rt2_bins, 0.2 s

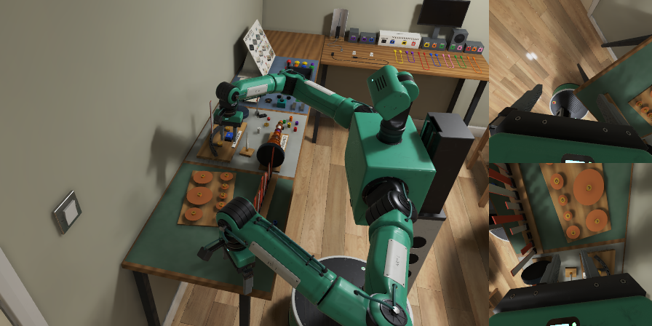R 615 -228 235, 1 -1 -100, 99 -11 1, 41. L 499 456 284, 0 0 -100, 55 -84 0, 110. Base. Camera 424 1045 1116, 8 -78 -62, -99 -10 1

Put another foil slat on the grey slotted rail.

0 116 157 126 129 129 203 159 128 128 128 128 128 128 0 128 128 128
